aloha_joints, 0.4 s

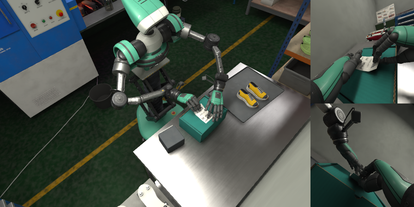R joints 67 49 -92 121 -34 -67 100, 543 -74 1023, 81 10 -57, 56 10 82, 0, tips 15 41 123, 20 52 125, 4 51 125, -12 45 120, -28 50 109. L joints 77 30 -78 76 99 -38 -9, 590 -27 989, -4 -39 -92, -67 70 -27, 12, tips 55 -104 74, 23 -109 123, 4 -153 102, -18 -145 98, -40 -123 85. Torso joints 297. Base. Camera 989 -686 2065, -50 34 -79, 66 75 -10
[1.348, 0.520, -1.369, 1.332, 1.730, -0.671, -0.163, 0.13, 0.055, -0.104, 0.074, 0.023, -0.109, 0.123, 0.004, -0.153, 0.102, -0.018, -0.145, 0.098, -0.040, -0.123, 0.085, 1.162, 0.858, -1.607, 2.112, -0.593, -1.173, 1.750, 0.00, 0.015, 0.041, 0.123, 0.020, 0.052, 0.125, 0.004, 0.051, 0.125, -0.012, 0.045, 0.120, -0.028, 0.050, 0.109, 0.297, 0.000, 0.000, 0.000]

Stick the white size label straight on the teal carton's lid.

[1.348, 0.506, -1.377, 1.312, 1.727, -0.684, -0.162, 0.08, 0.055, -0.104, 0.074, 0.016, -0.101, 0.126, 0.004, -0.153, 0.101, -0.018, -0.144, 0.097, -0.040, -0.122, 0.085, 1.163, 0.857, -1.605, 2.111, -0.590, -1.169, 1.752, 0.00, 0.015, 0.048, 0.121, 0.020, 0.047, 0.123, 0.004, 0.047, 0.123, -0.012, 0.046, 0.121, -0.028, 0.050, 0.109, 0.297, 0.000, 0.000, 0.000]
